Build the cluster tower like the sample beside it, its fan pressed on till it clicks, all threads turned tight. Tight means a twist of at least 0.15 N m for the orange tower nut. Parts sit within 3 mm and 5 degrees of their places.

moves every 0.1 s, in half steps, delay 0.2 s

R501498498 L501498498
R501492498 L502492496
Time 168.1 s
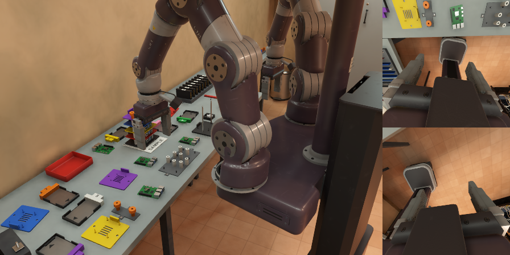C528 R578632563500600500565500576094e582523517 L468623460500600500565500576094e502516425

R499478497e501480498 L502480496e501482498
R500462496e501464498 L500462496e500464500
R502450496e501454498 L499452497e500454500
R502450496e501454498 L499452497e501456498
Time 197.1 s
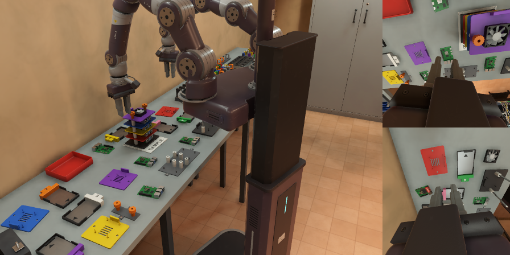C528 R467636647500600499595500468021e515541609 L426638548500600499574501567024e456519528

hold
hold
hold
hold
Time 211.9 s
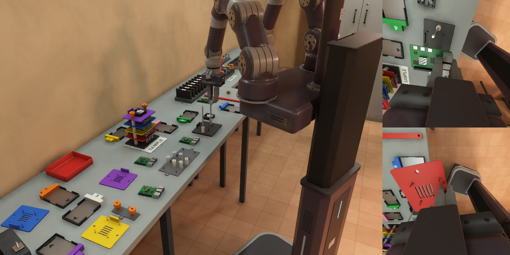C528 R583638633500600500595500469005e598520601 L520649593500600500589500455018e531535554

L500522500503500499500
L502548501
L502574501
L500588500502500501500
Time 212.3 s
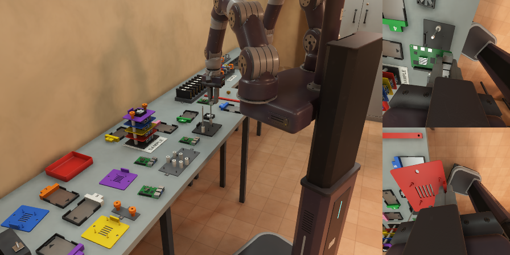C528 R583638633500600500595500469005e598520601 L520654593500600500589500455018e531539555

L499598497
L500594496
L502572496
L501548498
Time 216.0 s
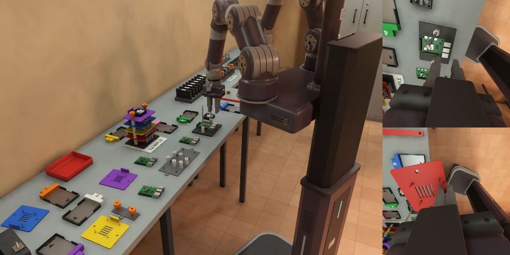C528 R580638632500600500598500480005e596521600 L520656593500600501589501454026e531540556

R416502462500414500500 L459420446498496499500
R413502463500412500500 L439460420498494499500
R411502464499412502500 L425484403498492499500
R412500462499412502500 L422494399497492501500
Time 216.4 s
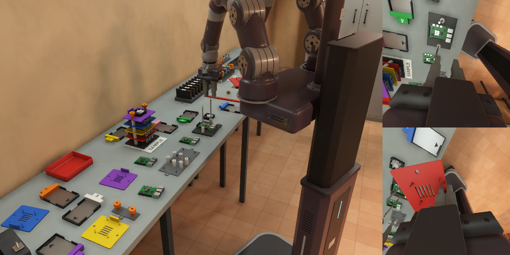C528 R563638625501600500593499537005e587522596 L512640584500600501590501457026e527526545

R413500463499412502500 L424494400497492501500
R415502464500412500500 L424494400497492501500
R413502463499412502500 L422494399499492502500
R414502461499412502500 L424496400499492502500
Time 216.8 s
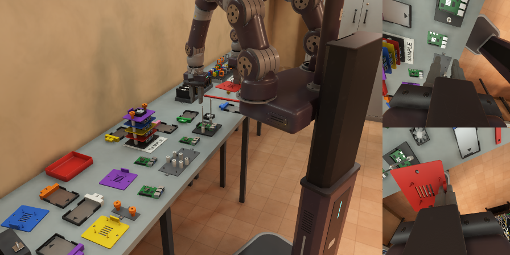C528 R545639617501600500553499585005e577525591 L496638563500600501593500462026e518522534

R415502464499412502500 L427496407497492501500
R414502465501412503500 L433494414497494501500
R414502465501412503500 L445496430497496501500
R415502464500412500500 L459496446499496502500
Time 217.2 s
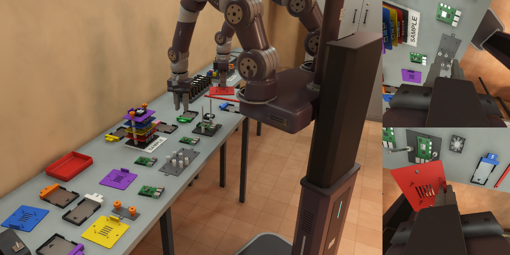C528 R528640609500600500493500600005e567530587 L481638544501600501594500467026e509520522

R417502465500410500500 L476498464
R417502465499410502500 L491498484
R422508467499418502500
R429522471499426502500
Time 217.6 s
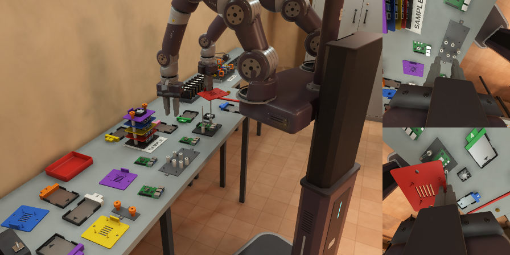C528 R510640602501600500435500576005e558537582 L475638536500600501595500469026e506520517

R450534480501448503500
R476542490501474503500
R496532498
R504516500500498500500
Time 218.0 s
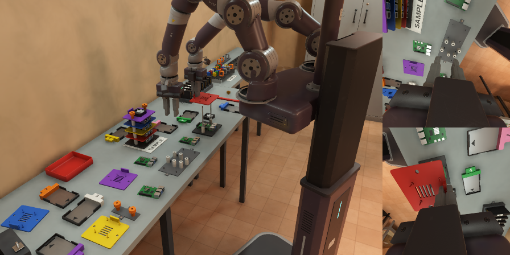C528 R499647597500600501411500546005e551547579 L475638536500600500595500469026e506520517

hold
hold
hold
hold
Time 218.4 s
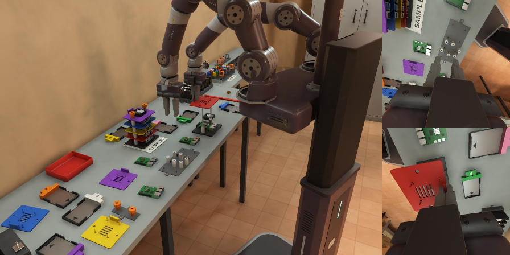C528 R499649597500600501411500545005e551549579 L475638536500600500595500469026e506520517

hold
R504498502 L505496503
hold
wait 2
R515500515499500502500
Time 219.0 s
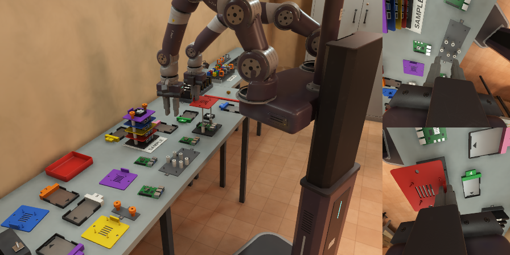C528 R499649597500600501411500545005e551549580 L475637536500600500595500469026e506520518

R526504528
R524502524
L504498500
hold
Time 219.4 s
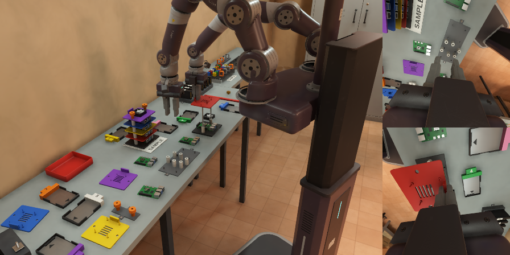C528 R502650601499600500411499545005e552548582 L475637536500600500595500469026e506520518

hold
hold
hold
R503502499
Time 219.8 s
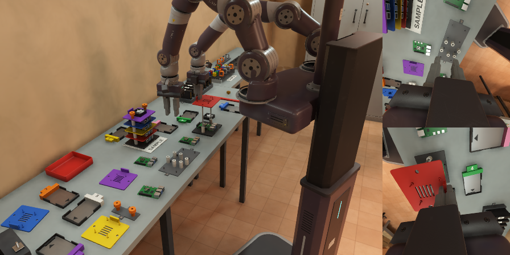C528 R502650601500600500411500545005e552548582 L475638536500600500595500469026e506520518

R504506500
R503508499
R502510501499500502500
R503510499
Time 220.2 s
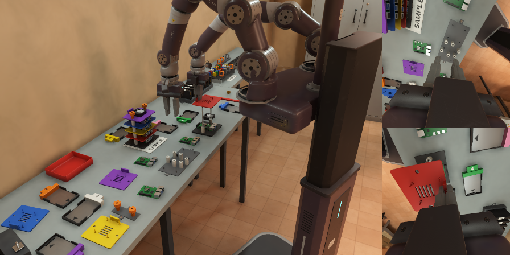C528 R502651601500600500411500545005e552549582 L475637536500600500595500469026e506520518

R503508499
R503508499
hold
hold
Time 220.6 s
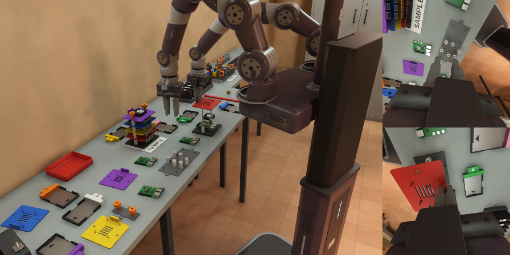C528 R502653601499600500411499545005e552551583 L475638536500600500595500469026e506520518

hold
R504516500
R504536500
R503558499
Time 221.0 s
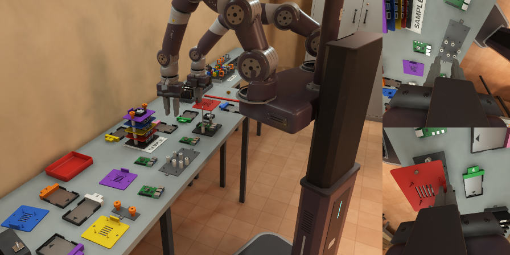C528 R502654601499600500411499545005e551552583 L475638536500600500595500469026e506520518

R503570499500500500500
R503574499
R503572499
R503556499
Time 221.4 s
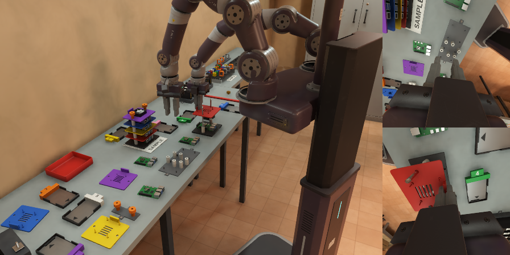C528 R502667601500600499411500545005e549563584 L475638536500600500595500469026e506520518

R503536499
R503516499
hold
hold
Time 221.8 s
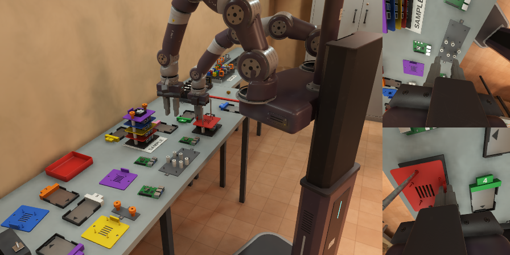C528 R502678601499600499411500545005e548571584 L475637536500600500595500469026e506520518

R503498499500500500516 L503498499500500500496
hold
hold
hold
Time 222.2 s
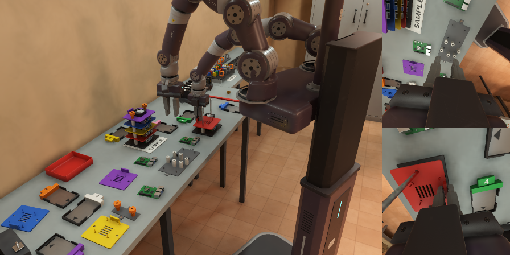C528 R502678601499600500411500545021e548571584 L475638536500600500595500469022e506520518

R504492500 L504502500498496499500
R504466500 L504520500493482496500
R502432501 L503540499488464493500
R500398500 L504562497481446492500
R502376501 L504578497474432493500
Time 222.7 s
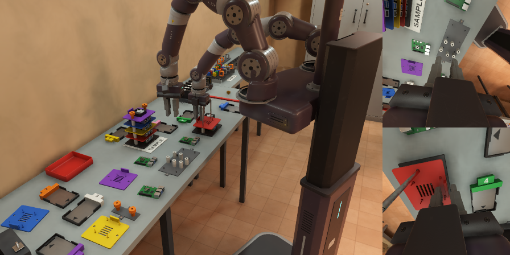C528 R502673601499600500411499545021e549565584 L476641536502600497597497477022e503524520

R508368502500502500500 L505584496471428496500
R522374505499506497500 L505584496469428499500
R562408520499518497500 L505582496470434502500
R600448533498530499500 L505580498474446502500
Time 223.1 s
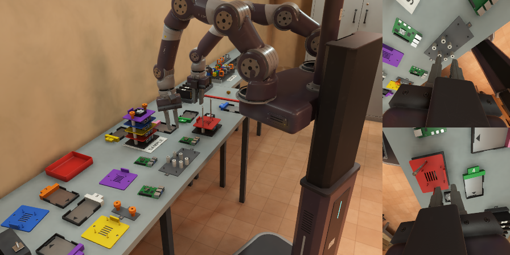C528 R502649602498600500411498546021e554544582 L476657536513598482596492526022e494542529

R622478543498538499500 L504570500483466502500
R630490545499540497500 L504552500494484503500
R633494544499540497500 L503528499498494504500
R633494544499540497500
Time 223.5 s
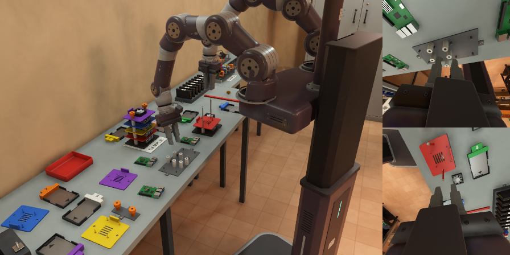C528 R522639609498600500423499564021e567530587 L476673536520594472583499556022e490558534

R630494545499540497500
R629496544499540497500
R630496545501540498500
R630496545502540496500
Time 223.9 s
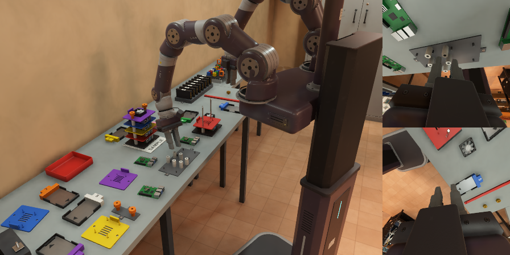C528 R548638619499600499444500583021e581524593 L476675535520594472582500558022e490559534

R622496540500536496500
R606496534499532497500
R585496527501526498500 L501500498
R562498520501520498500
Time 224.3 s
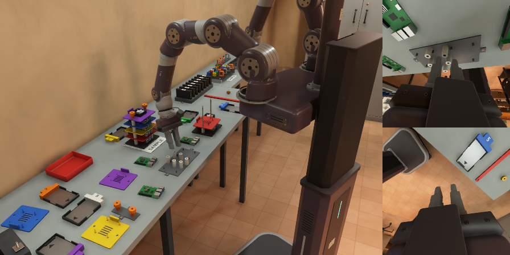C528 R572638629499600499468500595021e594521599 L476675536520594472582500558022e490559534

R536498510
hold
hold
hold
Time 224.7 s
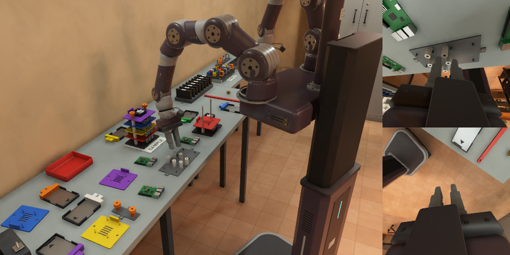C528 R583637633499600500479500598021e599520600 L476675535520594472582500558022e490559534

hold
hold
L501498498
R499500497
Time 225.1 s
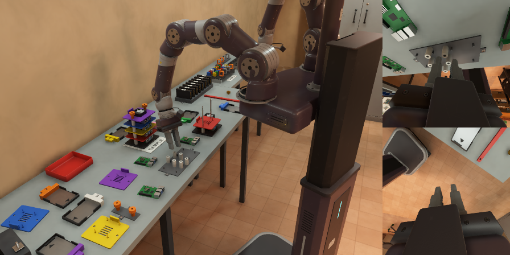C528 R583637633500600500479500598021e599520600 L476675535520594472582500558022e490559534

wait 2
L501498498
L501500498
L496510498
L491522500
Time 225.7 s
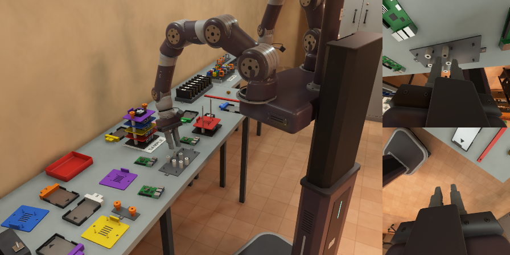C528 R583638633500600500479500598021e599521600 L476676535520594472582500558022e489559534

L491530500
R501498498 L498532499
L501526498
L503520499
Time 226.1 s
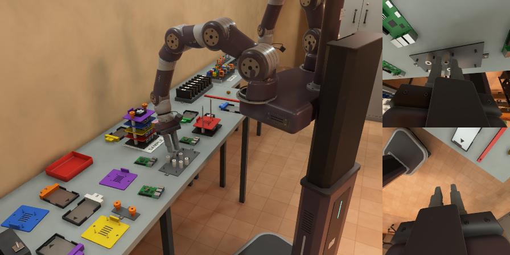C528 R582638633500600500479500598021e599521600 L474681535520594471582500558022e488565534

L501510498
hold
hold
hold
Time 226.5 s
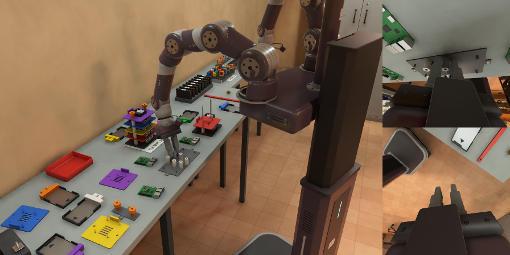C528 R583637633500600500479500598021e599521600 L474684535520594472582500558022e488568534

L503498499502500501478
hold
hold
hold
hold
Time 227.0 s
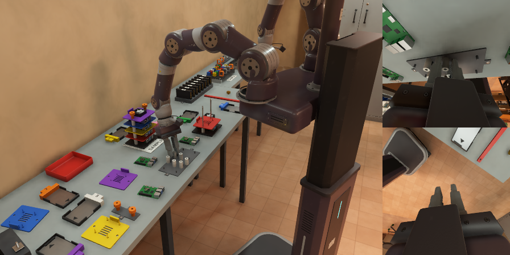C528 R583637633500600500479500598021e599521600 L474684536519594472582500558022e488567534

hold
hold
hold
L501484498
L501456498
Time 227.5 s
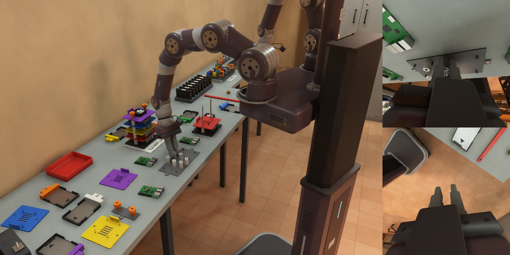C528 R583637633500600500479500598021e599521600 L474684536519594472582500558013e488567534

L504426505500498500500
L509402514500492500500
L522402535500478500500
L539418564502462501500
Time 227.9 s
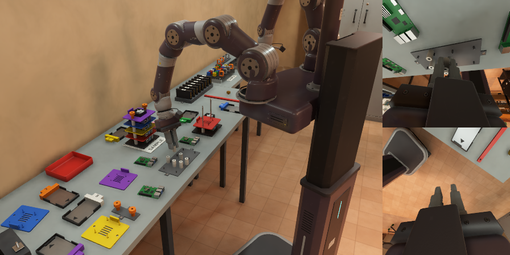C528 R583637633500600500479500598021e599521600 L475671537519594473581501559013e490555533

L548436584504452502500
L554444595504446502500
L553446596502444501500
L554446595503442499500
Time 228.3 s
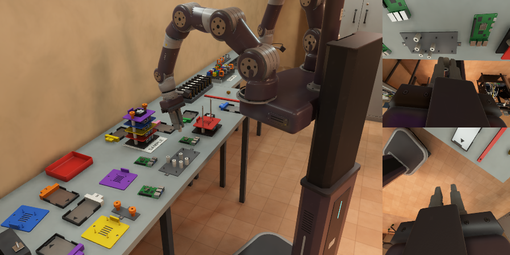C528 R583637633500600500479500598021e599521600 L484656553524595481558501581013e498544538

L556446595504442497500
L555446597503442495500
L552454594501446494500
L548472584499452493500
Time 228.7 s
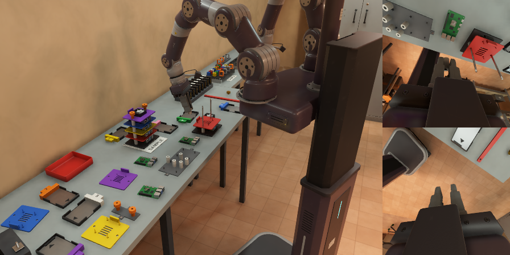C528 R583637633500600500479500598021e599521600 L495646573530595493522500598013e506538542

R501498498 L537496563501464494500
L519522533502480496500
L506530510
hold
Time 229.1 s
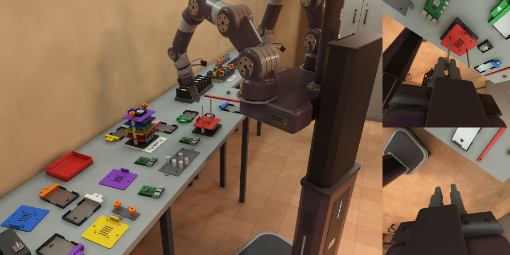C528 R583638633500600500479500598021e599520600 L502644586534594501497500600013e509540547

hold
hold
hold
L519502499500498500500
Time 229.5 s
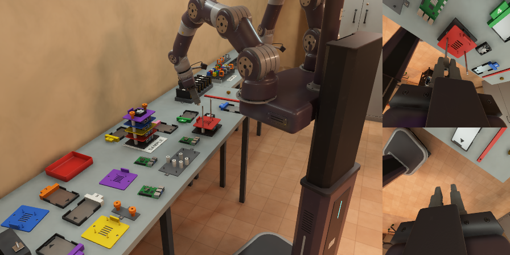C528 R583637633500600500479500598021e599520600 L502646587534594502496500600013e509541547

L532504499
L528502499500498500500
L513500498
hold
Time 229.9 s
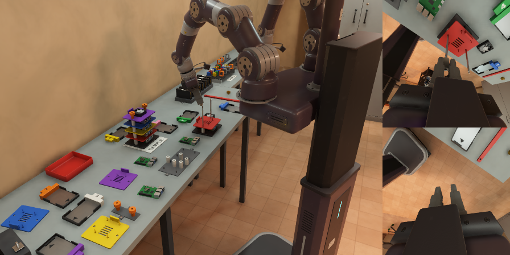C528 R583637633500600500479500598021e599520600 L506647587534594502495500600013e511541548

hold
hold
hold
hold
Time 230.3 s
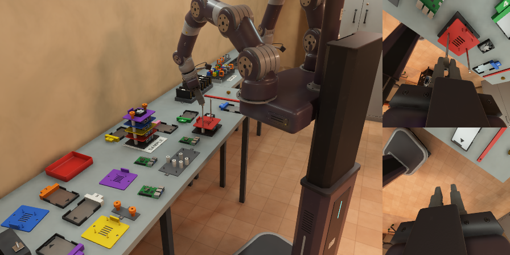C528 R583637633500600500479500598021e599520600 L506647587534594502494500600013e511541548

hold
L499502497
L499506497
L499510497
L501510498
L501510498
